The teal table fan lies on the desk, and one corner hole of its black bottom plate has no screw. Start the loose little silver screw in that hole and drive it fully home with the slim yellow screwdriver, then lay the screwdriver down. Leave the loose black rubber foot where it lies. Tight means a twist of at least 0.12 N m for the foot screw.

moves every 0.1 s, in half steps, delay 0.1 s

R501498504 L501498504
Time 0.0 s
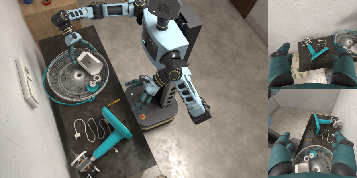C562 R446765436550563441421505438112t519434631i519566631m481566631r481434631e456769523 L511740363428566476478511597112t519566631i519434631m481434631r481566631e592764356

R501494504 L501494504
R501486504e499486498 L501486504e500486500
R503472503e499472498 L501470504e500472500
R503454503e499456498 L501454504e500456500
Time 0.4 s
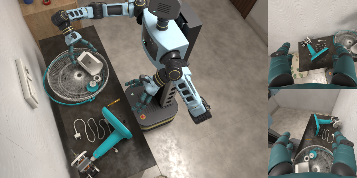C562 R446763436550563441421505438112t519434631i519566631m481566631r481434631e456767523 L511738363428566476478511597112t519566631i519434631m481434631r481566631e592762356

R501440504e501444496 L501440504e505438502
R501436504e501440496 L503436503e506434504
R501438504e501442496 L503438503e505436502
R501444504e501446496 L501442504e503442501
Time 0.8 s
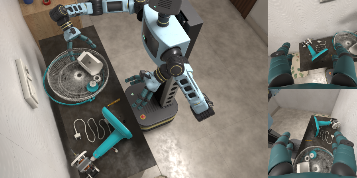C562 R446754436550563441421505438112t519434631i519566631m481566631r481434631e456758523 L511728363428566476478511597112t519566631i519434631m481434631r481566631e593752356

R501448502e499448498 L501448504e500448500
R501452502e499450498 L501450504e500450500
R501452504e500452500 L501452504e500454500
R501452504e500454500 L501452504e500452500
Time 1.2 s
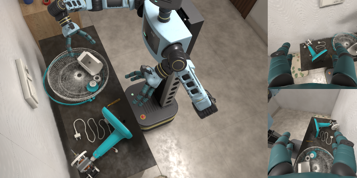C562 R446746436550563441421505438112t519434631i519566631m481566631r481434631e456750522 L511720363428566476478511597112t519566631i519434631m481434631r481566631e593744356

R501450504e499452498 L501450504e500450500
R501450504e501450497 L501448504e500450500
R501450504e499450498 L501448504e499450498
R503448503e499448498 L501446504e500448500
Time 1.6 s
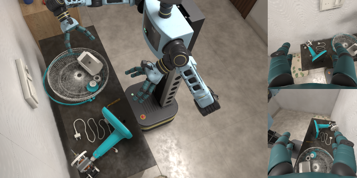C562 R446738436550563441421505438112t519434631i519566631m481566631r481434631e456742522 L511712363428566476478511597112t519566631i519434631m481434631r481566631e593736356

R501448504e499448498 L501448504e500448500
R501448504e499448498 L501448504e500450500
R501456504e500454500 L501456504e495460498
R501468504e501464502 L501468504e492474496
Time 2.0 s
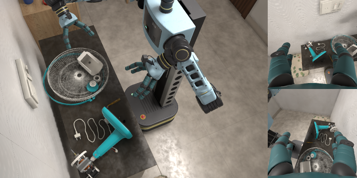C562 R446730436550563441421505438112t519434631i519566631m481566631r481434631e456734523 L511704363428566476478511597112t519566631i519434631m481434631r481566631e593728356

Le494486496
hold
hold
hold
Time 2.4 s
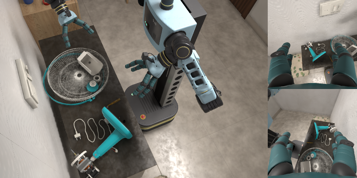C562 R446728436550563441421505438112t519434631i519566631m481566631r481434631e456731523 L511702363428566476478511597112t519566631i519434631m481434631r481566631e592727356

hold
hold
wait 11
L486506514501508504500t500490500i500510500m500510500r500490500
L466512525505518509500t500488500i500512500m500512500r500488500
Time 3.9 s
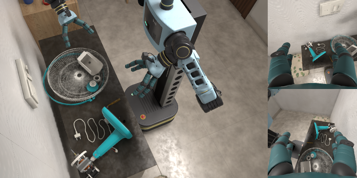C562 R446728436550563441421505438112t519434631i519566631m481566631r481434631e456731523 L511702363428566476478511597112t519566631i519434631m481434631r481566631e592727356

L440522539509532514500t500489500i500512500m500512500r500488500
L422526549513542519500t500489500i500511500m500511500r500489500
L405532562517550524500t500489499i500511500m500511500r500489500
L397534573521554529500t500489495i500511496m500511496r500489496e498528501
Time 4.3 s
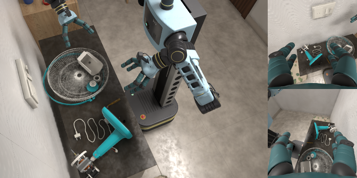C562 R446728436550563441421505438112t519434631i519566631m481566631r481434631e456731523 L501706369421561492494505600086t519550631i519449631m481449631r481551631e589731355

L394534578525554535500t500488487i500511490m500511490r500489490e501526502
L398532581529552540500t500484482i500515484m500515484r500485484e501524502
L403526579536546547500t500486485i500515484m500515484r500485484
L407524574539540550500t500490490i500512487m500512487r500488487
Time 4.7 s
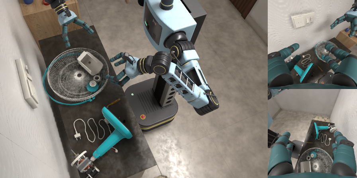C562 R446728436550563441421505438112t519434631i519566631m481566631r481434631e456731523 L484711382414545524524493597052t519532617i519464621m481464621r481536621e589734355

L413522565544530552500t500491495i500509491m500509491r500491491
L418522555547520553500t500491498i500508495m500508495r500492495
L424526544551508552500t500492498i500509497m500509497r500491497
L427532535552498551500t500496499i500506499m500506499r500494499
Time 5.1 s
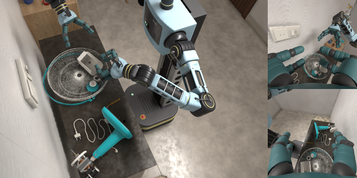C562 R446728436550563441421505438112t519434631i519566631m481566631r481434631e456731523 L471714392412518545542481589031t519522610i519475610m481475610r481525610e586740355

L433542522553486547500t500495498i500504497m500504497r500496497e461594522
L439552513553476541500t500499500i500503500m500503500r500497500
L454564502549468529500t500497499i500505498m500505498r500495498
L467572491543464521500t500501501i500502501m500502501r500498501e484464485
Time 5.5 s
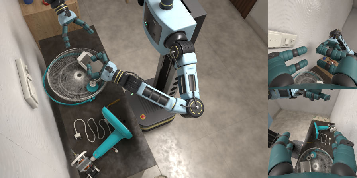C562 R446728436550563441421505438112t519434631i519566631m481566631r481434631e456731523 L458720396410479538544464583018t519516608i519482608m481482608r481518608e579753357

L475588479539456509500e477494495
L480608475538450499500
L486630478536444489500
L497650486533440480500
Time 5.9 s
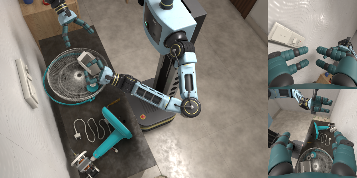C562 R446728436550563441421505438112t519434631i519566631m481566631r481434631e456731523 L453734393406467511528448581017t519517609i519483609m481483609r481517609e575755357

L509660495530440470500
L525666504524442461500
L537664514521448457500e479570543
L550662522515452452500e481564543
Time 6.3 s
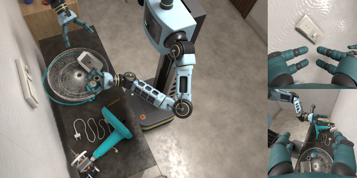C562 R446728436550563441421505438112t519434631i519566631m481566631r481434631e456731523 L454759390404483476493434575017t519517609i519483609m481483609r481517609e572767364

L561656529509456448500
L573650538508460444500
L581640543504464441500
L592632550501468438500
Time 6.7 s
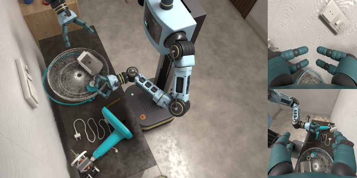C562 R446728436550563441421505438112t519434631i519566631m481566631r481434631e456731523 L464785394412511453458437565017t519517609i519483609m481483609r481517609e571776371

L602624555498472435500
L613614559497476433500
L620604561495480432500
L624596562494484430500
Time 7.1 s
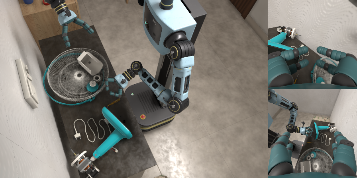C562 R446728436550563441421505438112t519434631i519566631m481566631r481434631e456731523 L481806401429538441430458558017t519517609i519483609m481483609r481517609e573784379

L617598547492486431500
L594612519492490437500
L558626485494492449500
L515634448496496465500
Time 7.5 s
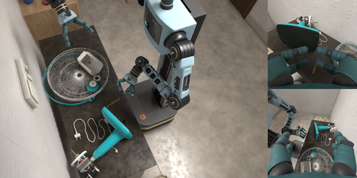C562 R446728436550563441421505438112t519434631i519566631m481566631r481434631e456731523 L499823407451557434416490554017t519517609i519483609m481483609r481517609e575788385

L482628426
L465612421
L464594428
L469572443
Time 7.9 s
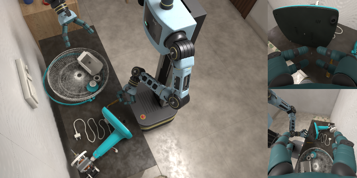C562 R445728436550563441421505438112t519434631i519566631m481566631r481434631e456731523 L497844396459561432415501552017t519517609i519483609m481483609r481517609e573788385

L477550459
L487526477
hold
hold
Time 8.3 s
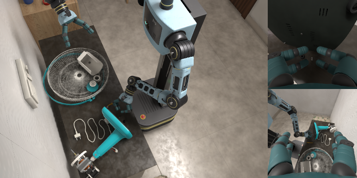C562 R446728436550563441421505438112t519434631i519566631m481566631r481434631e456731523 L493852390458561433415500553017t519517609i519483609m481483609r481517609e572787384

L500500500
hold
L501500502
L501506502
L500512500
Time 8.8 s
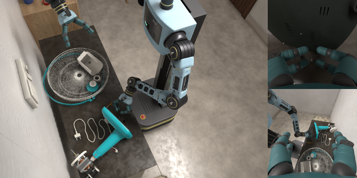C562 R446728436550563441421505438112t519434631i519566631m481566631r481434631e456731523 L493852390458561433415500553017t519517609i519483609m481483609r481517609e572787384

L499524498
L499532496
L500540494
L500544494
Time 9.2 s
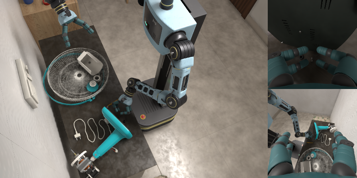C562 R446728436550563441421505438112t519434631i519566631m481566631r481434631e456731523 L493855389458561433415500553017t519517609i519483609m481483609r481517609e571788385

L500544494
L498540494502502499500
L499530496
L499522498
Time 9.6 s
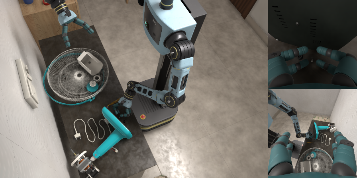C562 R446728436550563441421505438112t519434631i519566631m481566631r481434631e456731523 L492863388458561433415500553017t519517609i519483609m481483609r481517609e569790388

L502514499
hold
hold
hold
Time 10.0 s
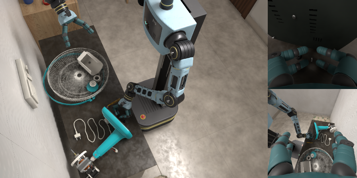C562 R446728436550563441421505438112t519434631i519566631m481566631r481434631e456731523 L492866388458562433415500553017t519517609i519483609m481483609r481517609e569790389

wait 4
L503498501
hold
hold
hold
L500500500500498500500
L501504497500496500500
L501506497498494501500
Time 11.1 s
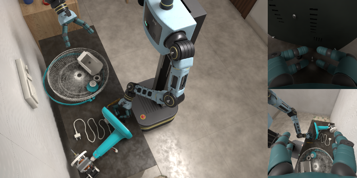C562 R446728436550563441421505438112t519434631i519566631m481566631r481434631e456731523 L492866388459562433415500553017t519517609i519483609m481483609r481517609e568790389

L501508497
L500508500
L500508500
L501508502
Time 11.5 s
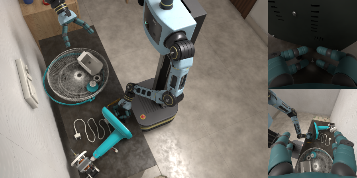C562 R446728436550563441421505438112t519434631i519566631m481566631r481434631e456731523 L492867387460561432414500551017t519517609i519483609m481483609r481517609e567791390

L502506499
L502506499
hold
L501504502
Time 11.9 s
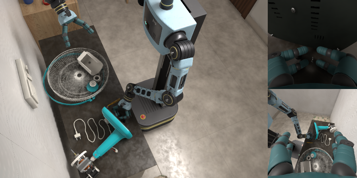C562 R446728436550563441421505438112t519434631i519566631m481566631r481434631e456731523 L492869387460561432414500551017t519517609i519483609m481483609r481517609e567791391

L501504502
L500504500
L502504499
L502504499
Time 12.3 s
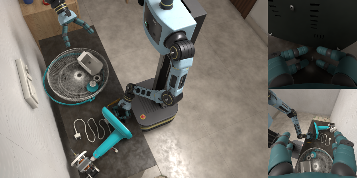C562 R446728436550563441421505438112t519434631i519566631m481566631r481434631e456731523 L492869387460561432414500551017t519517609i519483609m481483609r481516609e567791391

L503498501
hold
hold
hold
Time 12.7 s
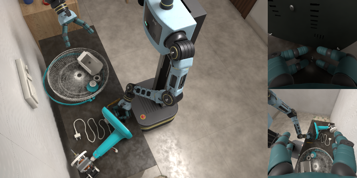C562 R445728436550563441421505438112t519434631i519566631m481566631r481434631e456731523 L492869387460561432414500551017t519517609i519483609m481483609r481517609e567791391

hold
hold
L502500499
Lt500495500i500505500m500505500r500495500
hold
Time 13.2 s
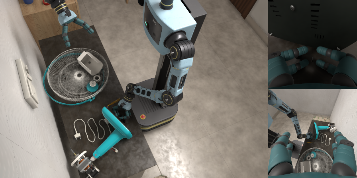C562 R446728436550563441421505438112t519434631i519566631m481566631r481434631e456731523 L492869387460561432414500551016t519516609i519484609m481484609r481516609e567791391

Lt500495500i500505500m500505500r500495500
Lt500495500i500505500m500505500r500495500
Lt500495500i500505500m500505500r500495500
Lt500495500i500505500m500505500r500495500
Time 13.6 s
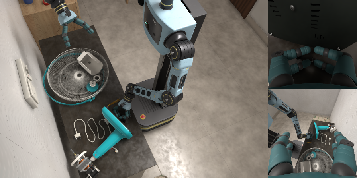C562 R446728436550563441421505438112t519434631i519566631m481566631r481434631e456731523 L492869387460561432414500551003t519509609i519490609m481490609r481510609e567791391

Lt500495500i500505500m500505500r500495500
Lt500499499i500501499m500501499r500499499
Lt500497498i500504497m500504498r500496498
L500496500t500498498i500503498m500503498r500498498
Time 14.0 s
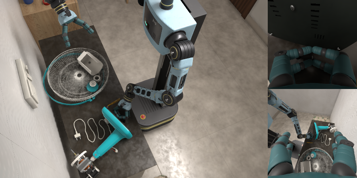C562 R446728436550563441421505438112t519434631i519566631m481566631r481434631e456731523 L492869387460561432414500551000t519506609i519493609m481493609r481507609e567791391

L500492500r500497499
L500488500
L503486501
L503488503
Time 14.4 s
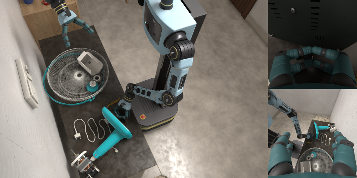C562 R446728436550563441421505438112t519434631i519566631m481566631r481434631e456731523 L492868387460561432414500551000t519506609i519493609m481494609r481506609e567791390

L504488505
L505490509t500499499r500498498
L506492511
Li500502498m500502498
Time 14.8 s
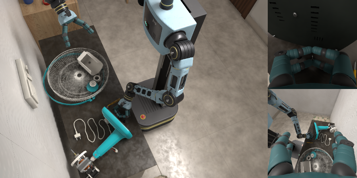C562 R446728436550563441421505438112t519434631i519566631m481566631r481434631e456731523 L493866388460561432414500551000t519506609i519493609m481494609r481506609e568791390

hold
Lt500499499m500501499r500499499
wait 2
Lt500500499i500500499m500500499r500500499
Lt500505500i500496500m500496500r500504500
Lt500510500i500491500m500491500r500509500
Lt500510501i500490501m500490501r500510501
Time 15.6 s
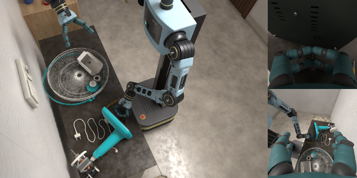C562 R446728436550563441421505438112t519434631i519566631m481566631r481434631e456731523 L493866388460561432414500551001t519509608i519492608m481492608r481508609e568791390

hold
hold
Lm500499500r500501500
Lt500499500i500501500
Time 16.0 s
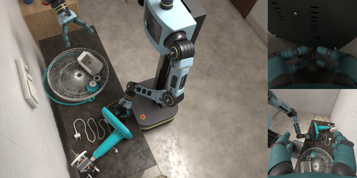C562 R446728436550563441421505438112t519434631i519566631m481566631r481434631e456731523 L493866388460561432414500551017t519517609i519483609m481483609r481517609e568791390

L502500499t500499500i500501500
L499502496
L497504492
L497504491
L497504491
L497504491
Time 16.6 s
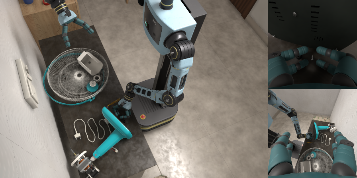C562 R445728436550563441421505438112t519434631i519566631m481566631r481434631e456731523 L492867387460561432414500551017t519516609i519484609m481483609r481517609e568791390

L497504492
L499506496
L500506500
L501506502
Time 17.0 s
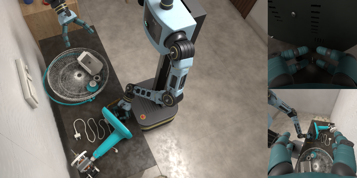C562 R446728436550563441421505438112t519434631i519566631m481566631r481434631e456731523 L492868386460561432414500551017t519516609i519484609m481483609r481517609e567791390

L501506502
hold
L502504499
hold
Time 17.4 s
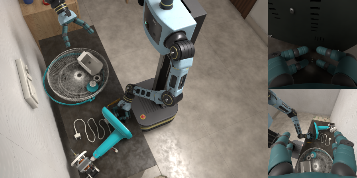C562 R446728436550563441421505438112t519434631i519566631m481566631r481434631e456731523 L491869386460561432414500551017t519516609i519484609m481483609r481517609e567791390

L502504499
hold
L503498501
hold
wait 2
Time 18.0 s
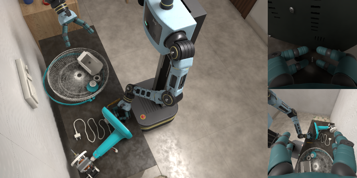C562 R445728436550563441421505438112t519434631i519566631m481566631r481434631e456731523 L492869386460561432414500551017t519516609i519484609m481483609r481517609e567791390

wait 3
L500500500
L500502500t500495500i500505500m500505500r500495500
hold
Lt500495500i500505500m500505500r500495500
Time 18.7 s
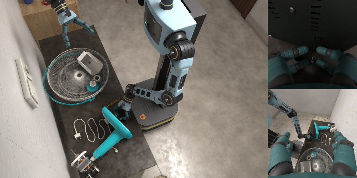C562 R446728436550563441421505438112t519434631i519566631m481566631r481434631e456731523 L491869386460561432414500551012t519514609i519486609m481485609r481515609e567791391

Lt500495500i500505500m500505500r500495500
Lt500495500i500505500m500505500r500495500
Lt500495500i500505500m500505500r500495500
Lt500496500i500505500m500505500r500495500
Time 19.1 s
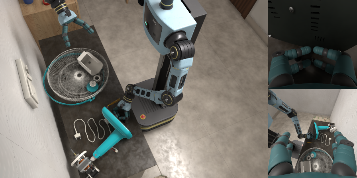C562 R446728436550563441421505438112t519434631i519566631m481566631r481434631e456731523 L491869386460561432414500551000t519508609i519491609m481491609r481509609e567791391

Lt500499500i500502500m500503500r500497500
Lt500498499i500503498m500502499r500498499
Lt500498498i500503497m500502498
Lr500498498
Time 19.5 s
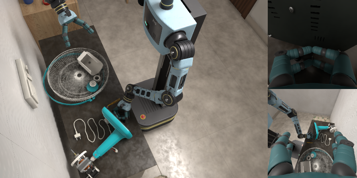C562 R446728436550563441421505438112t519434631i519566631m481566631r481434631e456731523 L491869386460561432414500551000t519506610i519493610m481493609r481507609e567791391

hold
L503500501
Lt500498499m500502499r500498499
hold
L503498501
L503494501t500499499
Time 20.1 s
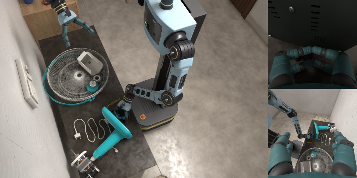C562 R446728436550563441421505438112t519434631i519566631m481566631r481434631e456731523 L492869386460561432414500551000t519506609i519493609m481493609r481507609e567791390

L502490499i500502498
L500488500500500500500
L501488502
L502488506
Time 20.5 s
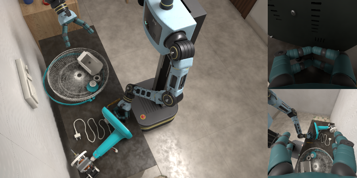C562 R446728436550563441421505438112t519434631i519566631m481566631r481434631e456731523 L492868386460561432414500551000t519506609i519493609m481493609r481507609e567791390

L505488507t500499499
L507490508
L507492508
hold
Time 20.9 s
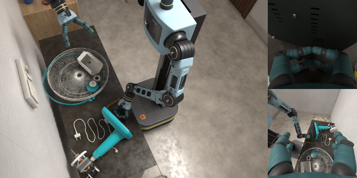C562 R446728436550563441421505438112t519434631i519566631m481566631r481434631e456731523 L492866387460562432414500551000t519506609i519493609m481493609r481507609e568790389

Li500501499
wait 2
L501496502
L503492503
L504486505
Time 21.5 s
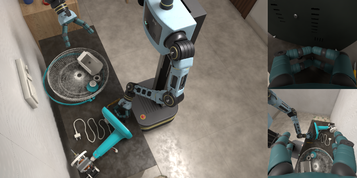C562 R446728436550563441421505438112t519434631i519566631m481566631r481434631e456731523 L492866387460561432414500551000t519506609i519493609m481493609r481507609e568790389

L506482506
L506476506
L508472506
L509466507
